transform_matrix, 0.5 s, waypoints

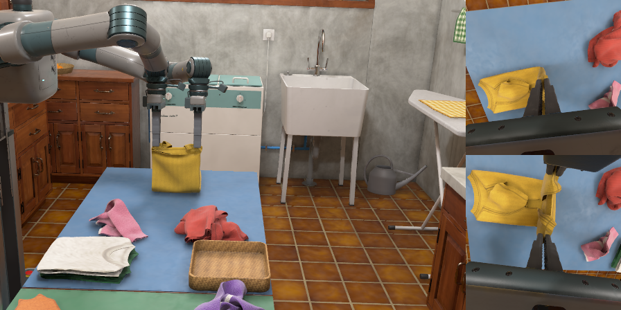R 517 -100 964, 0 -14 -99, 1 -99 14, 5. L 658 -99 963, 0 -14 -99, 0 -99 14, 6. Base. Camera 766 -1865 1476, 1 95 -30, 100 0 3
right matrix: 1.000 0.006 0.003 0.517 0.006 -0.990 -0.142 -0.100 0.002 0.142 -0.990 0.964; gripper: 0.005
left matrix: 1.000 0.003 0.000 0.658 0.003 -0.991 -0.136 -0.099 0.000 0.136 -0.991 0.963; gripper: 0.006
base: 0.000 0.000 0.000

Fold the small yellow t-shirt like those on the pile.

right matrix: 1.000 0.005 0.004 0.516 0.006 -0.991 -0.137 -0.103 0.003 0.137 -0.991 0.964; gripper: 0.007
left matrix: 1.000 0.003 0.001 0.657 0.004 -0.990 -0.138 -0.102 0.001 0.138 -0.990 0.963; gripper: 0.007
base: 0.000 0.001 0.000
